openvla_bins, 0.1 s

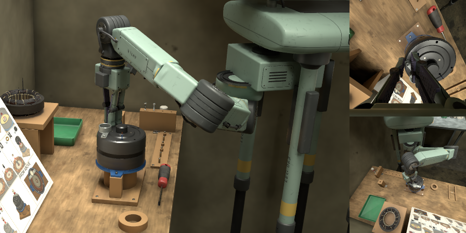R -172 4 1583, -6 93 36, 74 29 -60, 14. Base. Camera 768, 6 -93 -36

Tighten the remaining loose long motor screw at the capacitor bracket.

128 128 128 128 125 127 31 128 128 128
